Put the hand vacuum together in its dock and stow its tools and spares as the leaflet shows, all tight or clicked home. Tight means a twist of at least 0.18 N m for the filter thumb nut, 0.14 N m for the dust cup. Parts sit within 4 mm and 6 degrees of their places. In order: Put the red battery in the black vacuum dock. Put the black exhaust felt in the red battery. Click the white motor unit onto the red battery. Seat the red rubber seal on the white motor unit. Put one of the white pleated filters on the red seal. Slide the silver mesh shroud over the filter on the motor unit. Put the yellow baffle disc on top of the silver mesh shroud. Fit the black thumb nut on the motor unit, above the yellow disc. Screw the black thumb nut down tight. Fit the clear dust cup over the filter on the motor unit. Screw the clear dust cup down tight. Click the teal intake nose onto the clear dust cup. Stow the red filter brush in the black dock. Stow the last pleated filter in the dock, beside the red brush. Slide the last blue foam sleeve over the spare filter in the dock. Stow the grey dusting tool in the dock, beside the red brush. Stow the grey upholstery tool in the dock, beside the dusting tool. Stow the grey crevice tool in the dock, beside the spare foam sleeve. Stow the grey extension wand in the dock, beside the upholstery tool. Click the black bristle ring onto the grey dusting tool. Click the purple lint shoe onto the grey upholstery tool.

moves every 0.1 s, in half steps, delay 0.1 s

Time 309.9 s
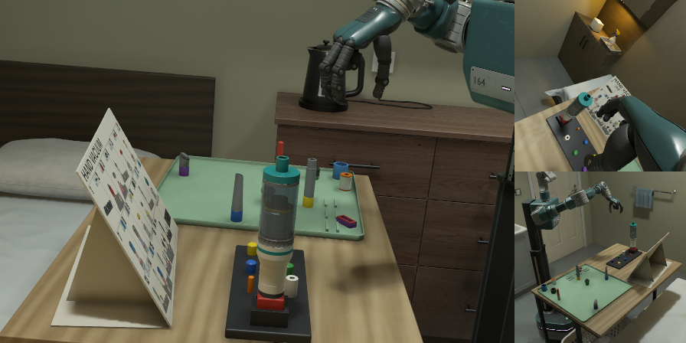C517 R544546540499600502409500459066t515506624i524587625m506588625r490540566l479539560e550499631

R500504528500496500500t500503500i499498500m500498500
R496508561500492500500t500509500i499492500m500492500
R490516593500488500500t500511500i500489500m500488500
R489524606500486500500t501509500i500496500m500496499r500500499l500500499e453508605
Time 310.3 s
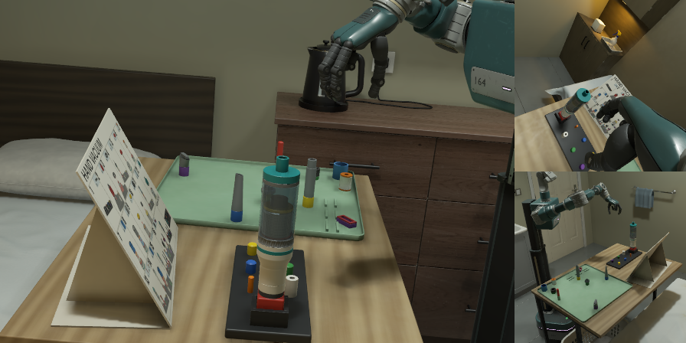C517 R543548550498600502411500454052t515514624i523580626m506581626r490540566l479539560e545499642

R490532613500484500500t501500500i500499500m500499500r499500500l500501500e456512616
R491534612500484500500t500502500i500497500m500497500e463518621
R491536612500484500500t500511499i500492499m500492499r500501499l500500499e470526622
R490536610501484499500t500501500i500498500m500498500r500501500l500499500e480528623
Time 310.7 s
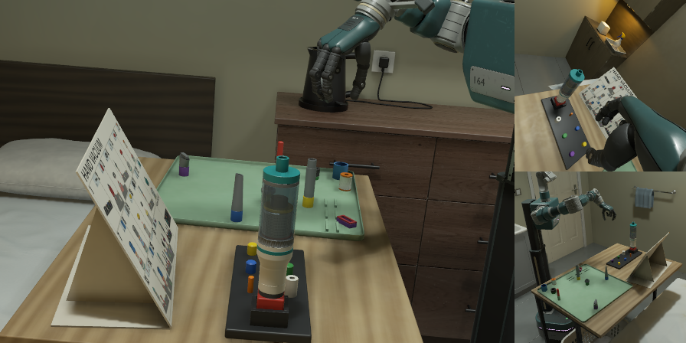C517 R541554572498600501417499445041t515519624i524575625m506576625r490540566l479540560e537502665

R490534610501484499500t500505499i500497499m500497499e490530625
R491536609501484499500t500496500i500502500m500501500r500500501e499536627
R491536609500484500500m500501500e509540631
R490538610500484500500e521542630
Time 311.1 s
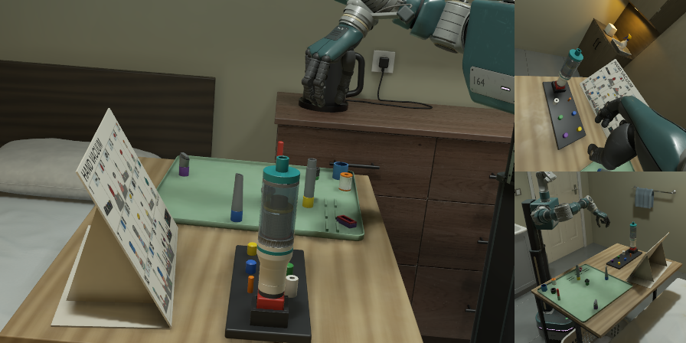C517 R538562594498600501423499436040t515520624i524575625m506575625r490540566l478538560e536509691

R490536610500484500500e534542634
R490538610501484499500
R490538610501484499500
R490538610501486499500
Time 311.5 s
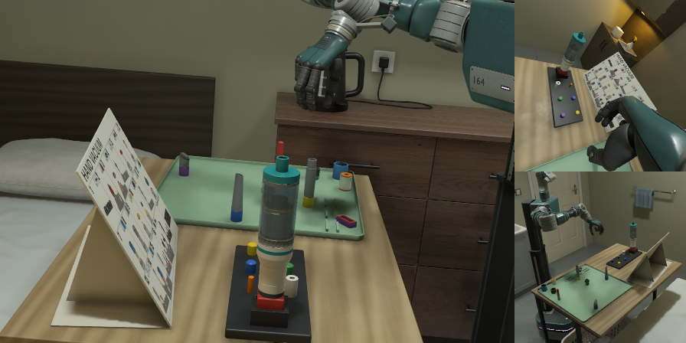C517 R535569617499600501431500428042t515519624i524575625m506576625r490540566l478538560e545518717

R491538609500486500500
R491538609500484500500
R489538609501484501500
R489538609501484501500
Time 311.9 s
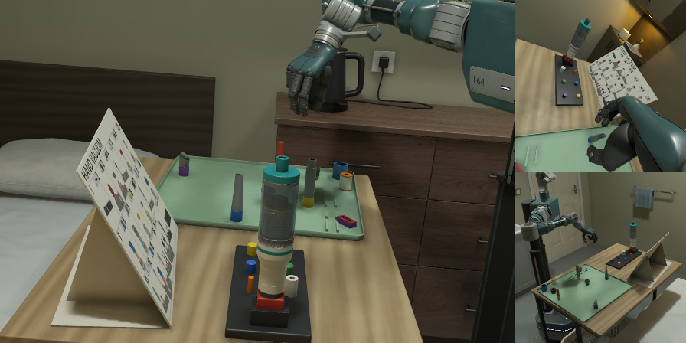C517 R533577639499600500439500421042t515519624i524575625m506576625r490540566l478538560e563527740

R490540610500484500500
R490540610501484499500
R490540610501484499500e602530547
R490538608501484501500
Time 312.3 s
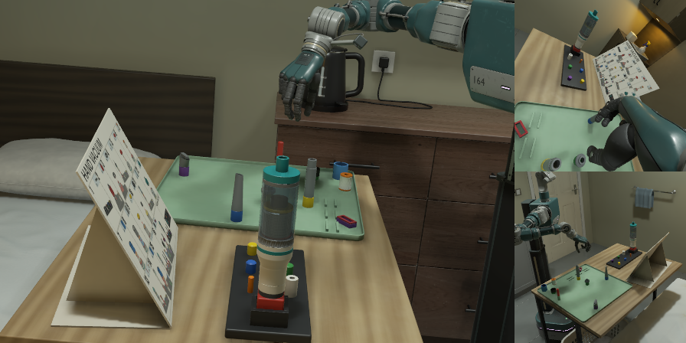C517 R530585661500600500448500415042t515519624i524575625m506576625r490540566l478538560e584533752

R490538608500484500500
R490540610501484499500
R490540610501484499500e560514513
R490542610501484501500e552520509
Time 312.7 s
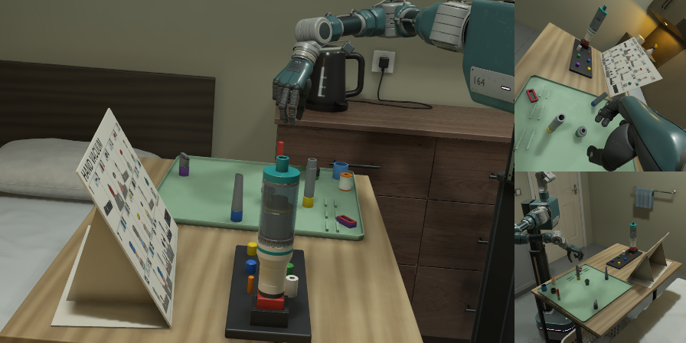C517 R528593683500600500458500409042t515519624i524575625m506576625r490540566l478538560e599536757

R490542608501484501500e540520505
R490542608501482501500e525514503
R490542608501482499500e511514500
R489542606501484499500
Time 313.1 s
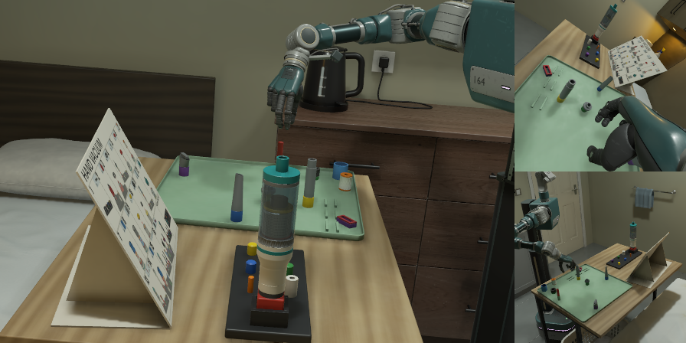C517 R525601705500600499468499405042t515519624i524575625m506576625r490540566l478538560e605540758

R490542602501484499500
R491542595503486500500
R492536576501488501500
R496530555501490501500
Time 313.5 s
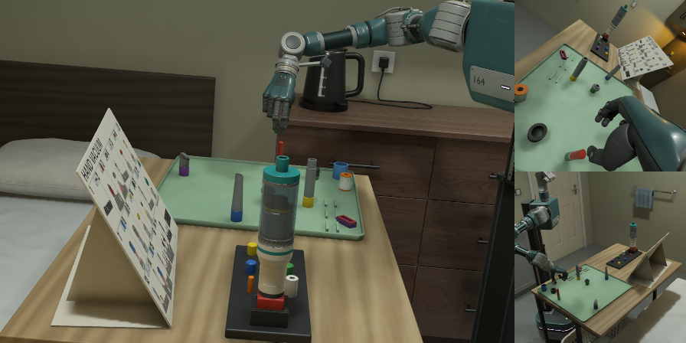C517 R523610724500600499477499403042t515519624i524575625m506576625r490540566l478538560e604541757

R499516527
hold
R501498499
hold
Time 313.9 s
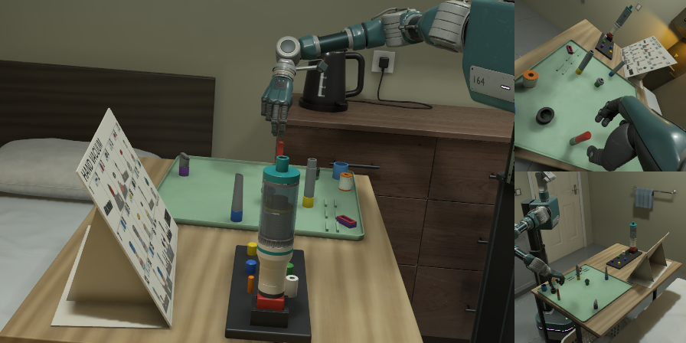C517 R523612727500600500480499402042t515519624i524575625m506576625r490540566l478538560e603541757

hold
R504524496t500504500i500496500m500496500
R507548493
R507554493i500496500m500496500
R504540496t500503500i500496500m500496500
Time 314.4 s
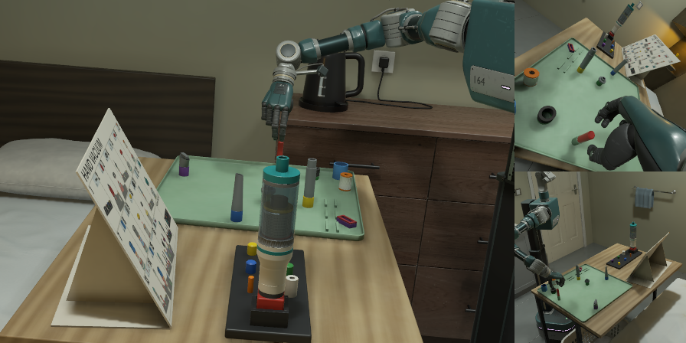C517 R523618727500600500480500402035t515522624i524572625m506572625r490540566l478538560e601541757

R503528497i500496500m500496500
R503518497500500500500t500503500i500496500m500496500
R503508500t500503500i500496500m500496500
R501502499i500496500m500496500
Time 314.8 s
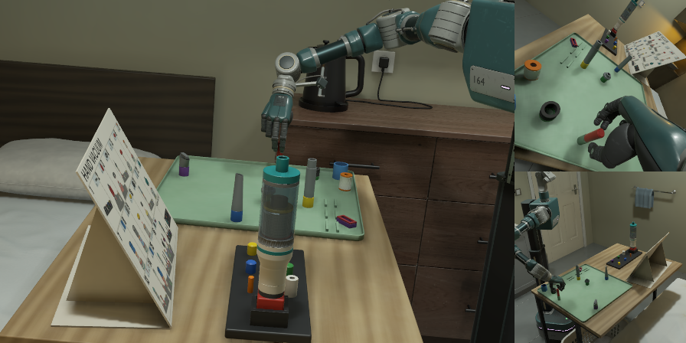C517 R524624727500600500480500402027t515525624i524567625m506567625r490540566l478538560e599542756

Rt500503500i500496500m500496500
Rt500503500i500496500m500496500
Rt499503500i500496500m500496500
Rt499503500i500496500m500496500
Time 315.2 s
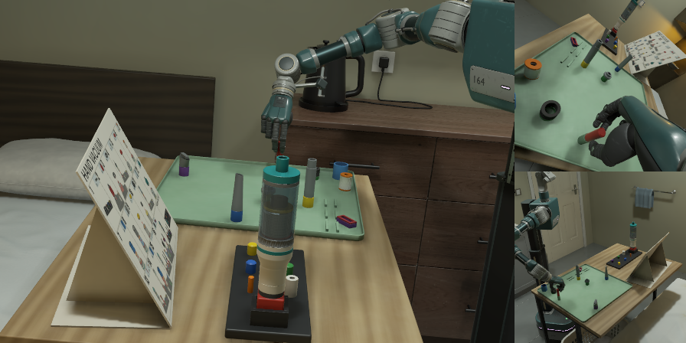C517 R523624727500600500480500402019t516528624i524562625m506562625r490540566l478538560e599542756

Rt500504500i500496500m500496500
Ri500496500m500496500
Rt500504500i500496500m501496500
Rt500499500i499500500m501496500
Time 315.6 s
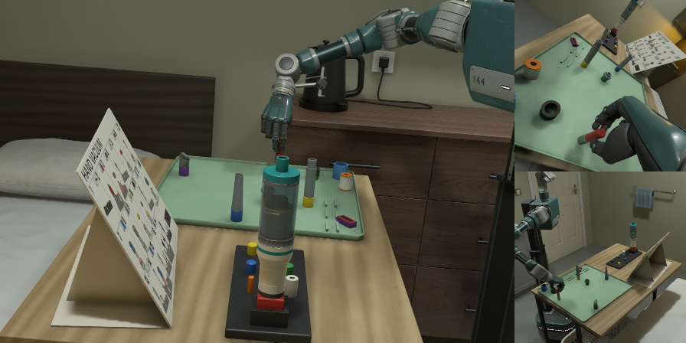C517 R523624727500600500480500402012t515531624i524558625m506558625r490540566l478538560e599542756

Rt500501500i500499500m501500500
Rt501506499i499497499m499499499r500500499l500501499
Rt501512497i499494498m499497498r500500497l501501498
Ri499495498m499496498l501501497
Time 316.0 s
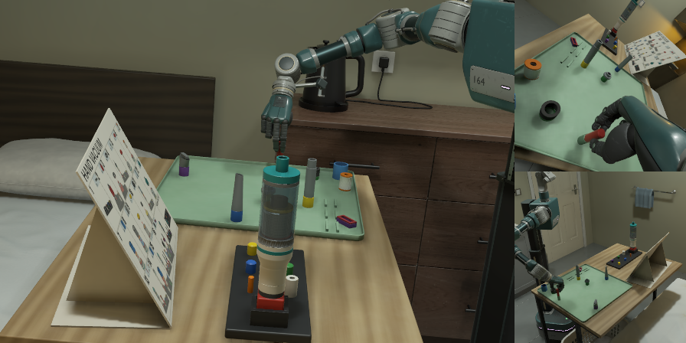C517 R523624727500600500480500402011t515531624i524557626m507557625r490540566l478539559e599542756

Ri499494498m500495498r500500497
Rr500500497l501500498
Rr500500497l500500498
R501498496r500500497l500500498
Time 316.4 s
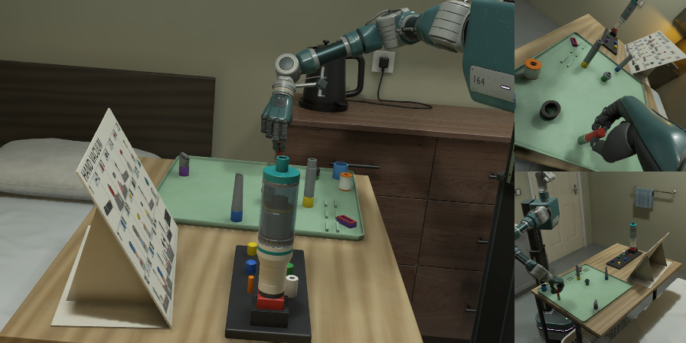C517 R524624727500600500480500402008t515533624i524557625m506556625r490540562l479540556e599542756

hold
Rt501510497i499494498r500501497l500501498
Rl500501498
Rt501511497r500501498l500501498
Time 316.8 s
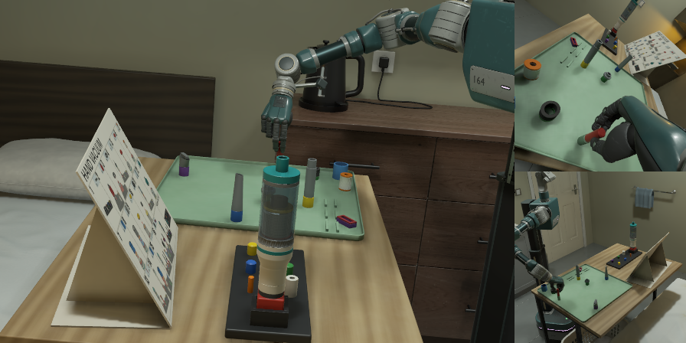C517 R523624726500600500480500402008t515533624i524557625m506556625r490541559l478540553e599542756

Rr500501498l500501498
R501486499i499493498m499495498
R501464499r499501499e510506501
R503440489500502500500t501512497m500494498r499501499
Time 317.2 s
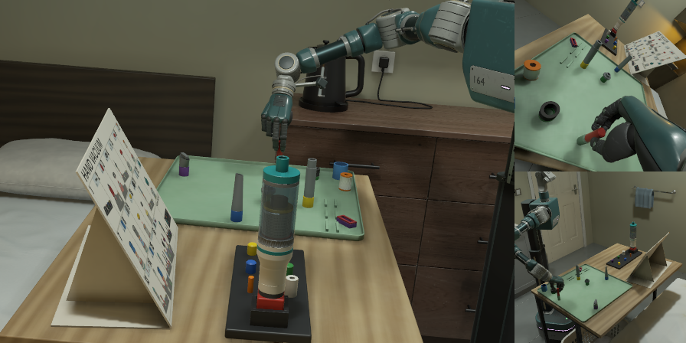C517 R523621726500600500480500402008t515533624i524556626m506556625r490542556l478541551e600542756

R503420475500506500500t501512496
R504422445500510500500
R502440412500512500500i498493497m499494497r500501500
R502462390500514500500t502513496
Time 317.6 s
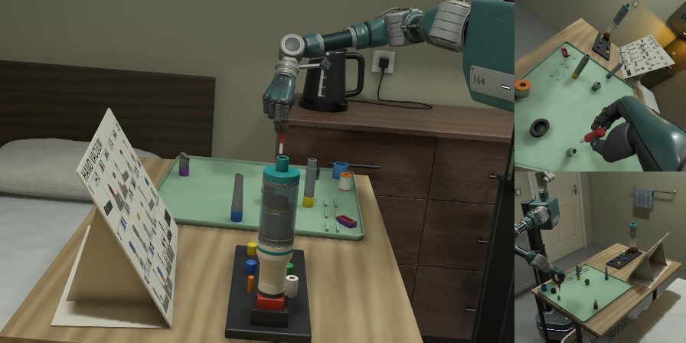C517 R524608719500600500475500403007t515534624i525556626m506556625r490543556l478542551e604541757

R501474381500516500500e482488499
R501482378500516500500e470490496
R501486378499516501500e457488492
R501488378499516501500e449486489
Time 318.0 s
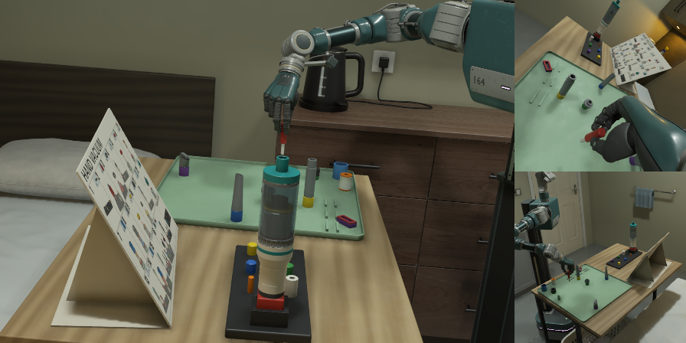C517 R524603693500600501464501407007t515534624i524556625m505555625r490543556l478542551e599537757

R503490377497516500500
R504492375499516499500
R504496375500516500500
R503496377499516501500
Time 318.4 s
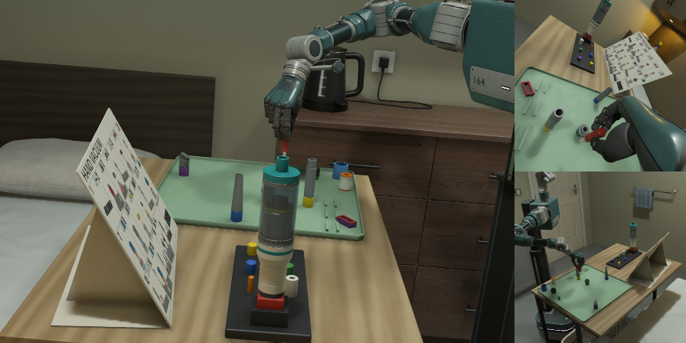C517 R524602669500600501454501411007t515534624i524556625m505555625r490543556l478542551e584534752

R504496378499516501500
R504496378497516500500
R506500377499516499500
R504500378500516500500e399484412
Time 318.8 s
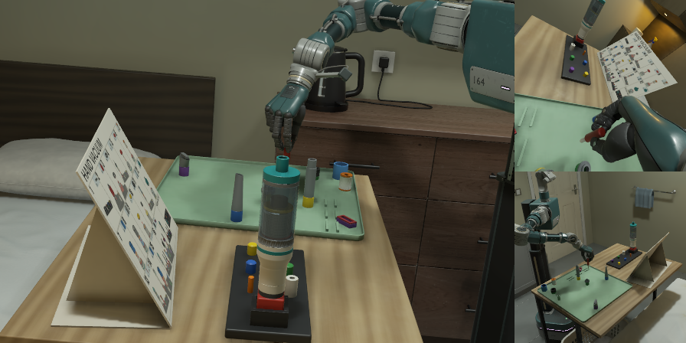C517 R524602645501600500445500416007t515534624i524556625m505555625r490543556l478542551e564531740

R506500377499518501500e401484404
R504500378499518501500
R504504378499516501500
R506504380500516500500
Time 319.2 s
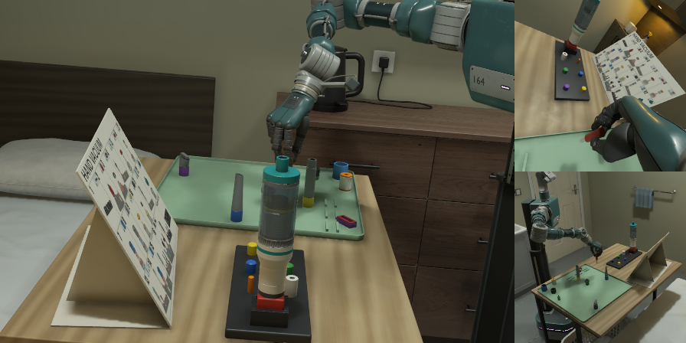C517 R525602621500600500436500423007t515534624i524556625m505555625r490543556l478542551e545529719

R506504380500516500500e438508378
R504502378499516501500e448504373
R504504378499516501500
R506504380499516501500
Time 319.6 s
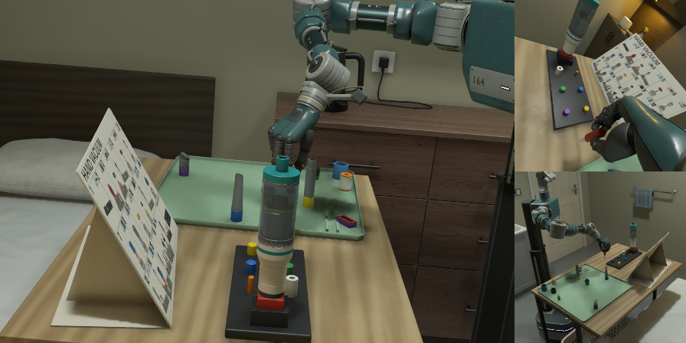C517 R525603600500600500429500430007t515534624i524556625m505555625r490543556l478542551e536530700

R504506381500516500500
R504506381500516500500t501513496i498492497e493516370
R506508380499516501500e501510373
R506510380499516501500
